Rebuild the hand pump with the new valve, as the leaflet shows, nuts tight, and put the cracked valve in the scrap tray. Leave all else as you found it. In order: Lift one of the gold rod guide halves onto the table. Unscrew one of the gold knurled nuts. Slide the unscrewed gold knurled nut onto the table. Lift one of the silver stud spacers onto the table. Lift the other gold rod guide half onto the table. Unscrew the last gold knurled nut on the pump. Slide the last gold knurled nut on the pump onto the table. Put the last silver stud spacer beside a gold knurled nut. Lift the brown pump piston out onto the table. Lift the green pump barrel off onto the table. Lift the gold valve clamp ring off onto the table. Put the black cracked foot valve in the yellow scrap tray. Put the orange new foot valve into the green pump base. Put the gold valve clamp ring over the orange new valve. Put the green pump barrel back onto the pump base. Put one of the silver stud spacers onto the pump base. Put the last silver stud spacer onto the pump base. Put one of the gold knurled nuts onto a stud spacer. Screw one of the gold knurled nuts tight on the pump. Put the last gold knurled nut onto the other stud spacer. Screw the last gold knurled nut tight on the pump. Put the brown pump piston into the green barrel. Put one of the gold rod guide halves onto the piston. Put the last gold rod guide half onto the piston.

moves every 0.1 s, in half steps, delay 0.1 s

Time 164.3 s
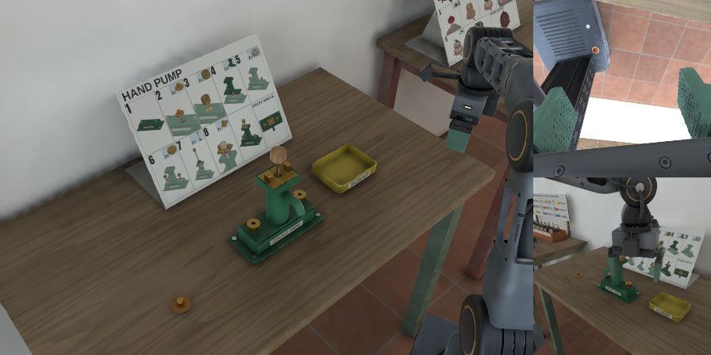C544 R595683472500600499547500588094e588618390

hold
R490502501500496500500
R472506504501488502500
R441512508501476504500
R413518512502464506500
R393522515503454508500
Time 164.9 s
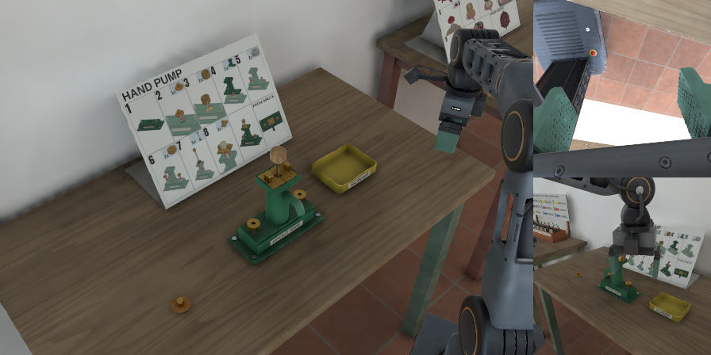C544 R584685474498600500532501595094e586619391

R383524516503450508500
R380524515501448510500
R378524516501448510500
R380524515501450508500
R386522515499452509500
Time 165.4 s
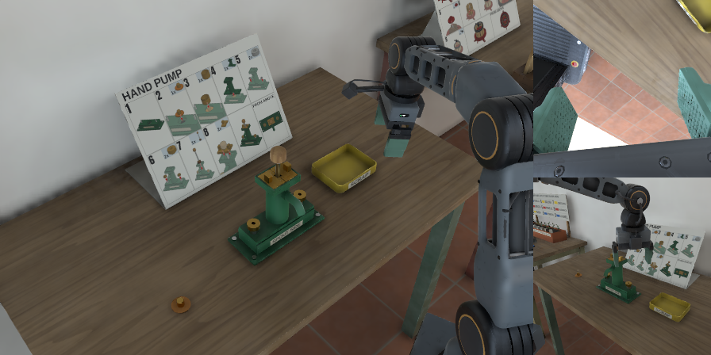C544 R553691478491600499487500599094e577622399

R407518512499460509500
R435514508500472506500
R462508505499484504500
hold
hold
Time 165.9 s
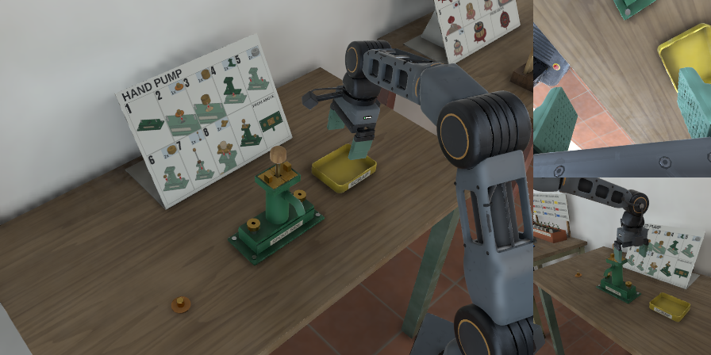C544 R538695480487599495465500594094e572627405

hold
R497500499502500499460
R485504499500494500460
R470508498500488500460
R444516499499478503500
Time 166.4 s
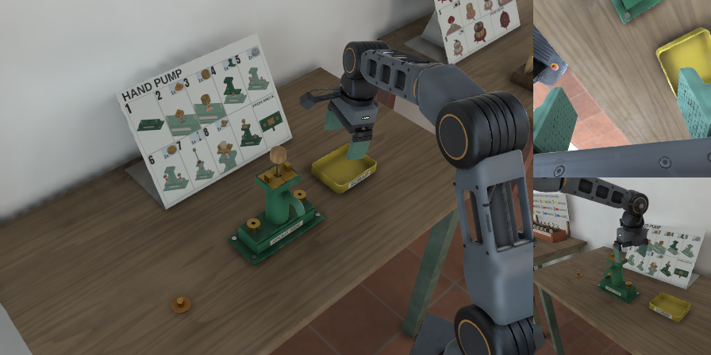C544 R534696479487599494460500592090e570628405

R424522495499470503500
R411526495499466503460
R413524495499468503466
R435518496499474503500
R458512496499482503500
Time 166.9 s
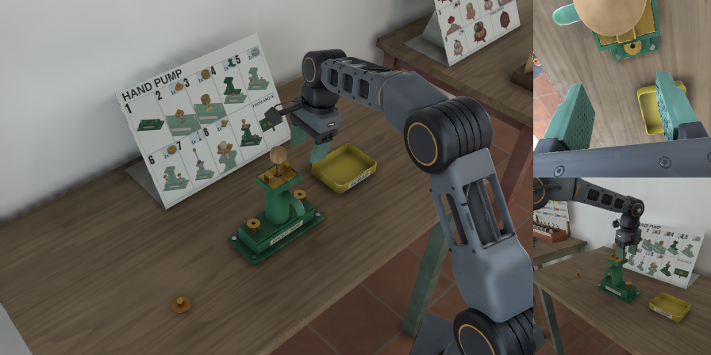C544 R515701478488599490438500578049e560635411

R480506497
hold
hold
hold
R497508499
R492516496
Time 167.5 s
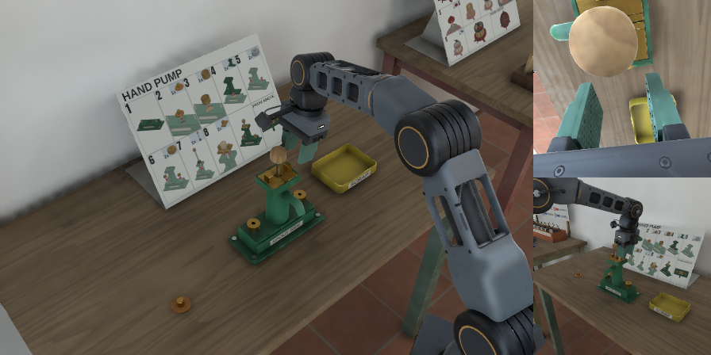C544 R512702478487599489435500576042e559636411

R489520493
R490522491
R491520493
R492518494
R494512496
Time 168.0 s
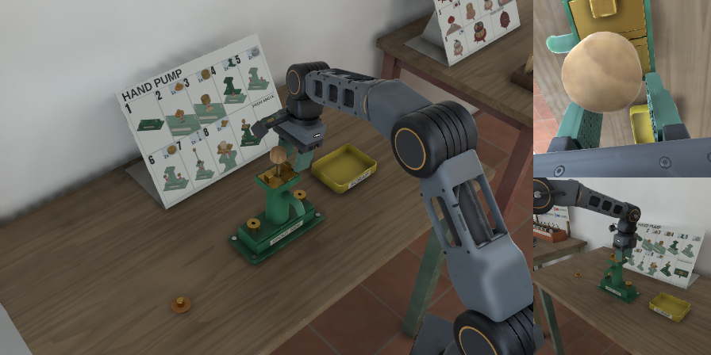C544 R510707476487599489435500576042e558637411

hold
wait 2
R500500500500500500460
R500500500500500500460
R500500500500500500460
hold
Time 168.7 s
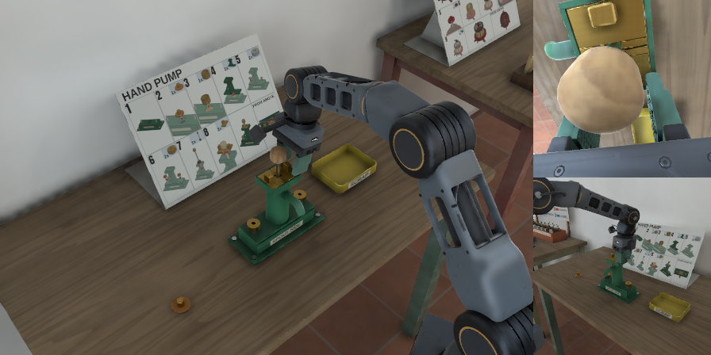C544 R509708476487599489435500576035e557637411

R500500500500500500465
hold
hold
hold
R500498500
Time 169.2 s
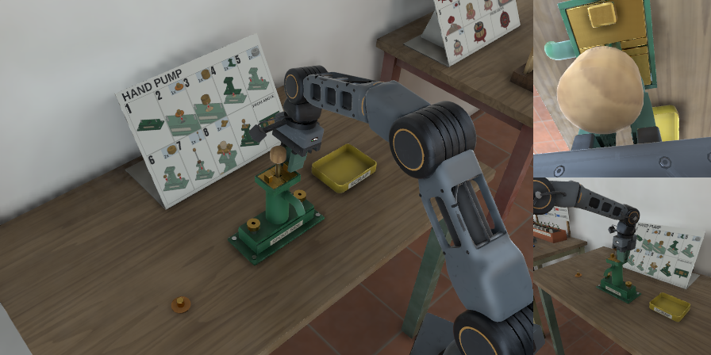C544 R509708476487599489435500576015e557637411

R500490500
R503480503
R510474511
R516476526501502502500
R497482552501510502500
R469494575500520500500
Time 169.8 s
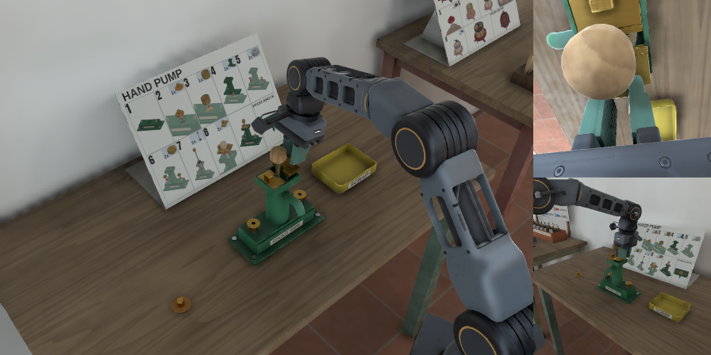C544 R511703480486598489436499577015e558639414

R450524579500526500500
R451556571500532500500
R460586550501532502500
R472604533501532502500
R481612524501530502500
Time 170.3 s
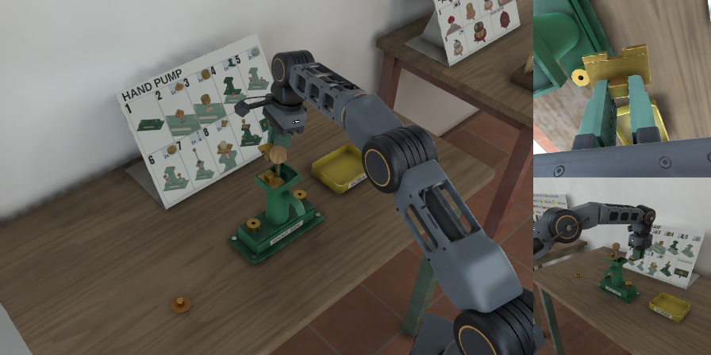C544 R501716497484598492457500591015e550664427

R484616521500530500500
R485612518500528500500
R488604515500524500500
R493580509503514501500
R497554503503506501500
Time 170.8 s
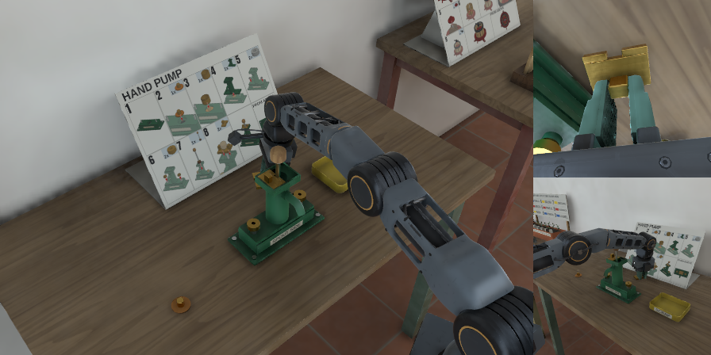C544 R497744501483599496480501598015e547683431

R498528501
R500518500
hold
hold
hold
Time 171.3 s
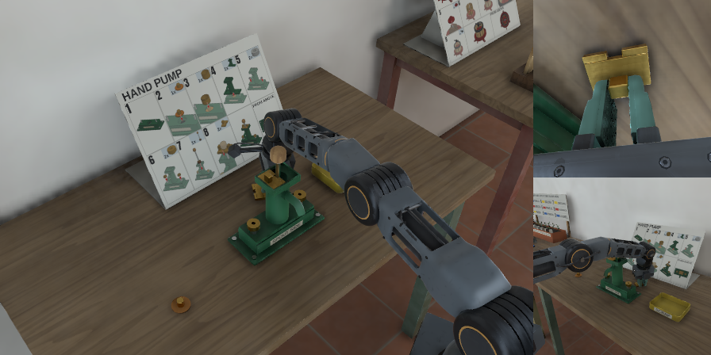C544 R497750502483598497482500598015e547685431

R500502500
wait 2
R500504500500500500518
R500502500
hold
R501498502
hold
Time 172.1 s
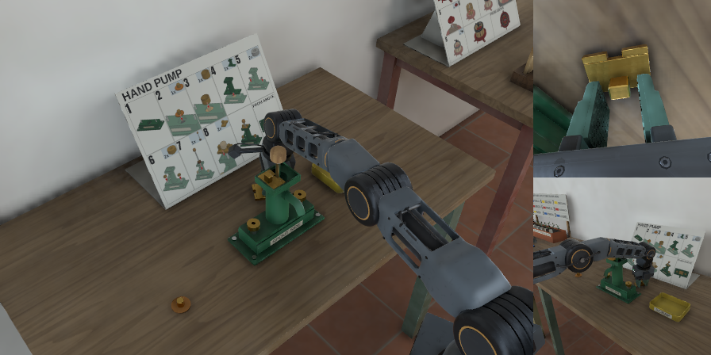C544 R497750502483598497482500598033e547686431

R501494502
R504482501
R511466500501498502500
R521444493499488509500
R530426483495476517500
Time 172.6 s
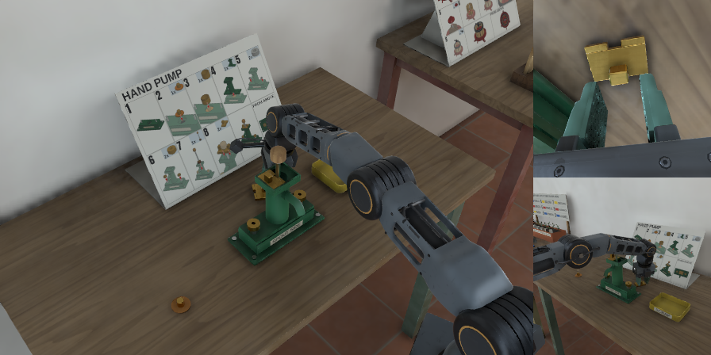C544 R499744501480598496478499598033e549677431

R546414467490462527500
R557422452484452533500
R570456441482450534500
R573492438481454530500
R558514450485466522500
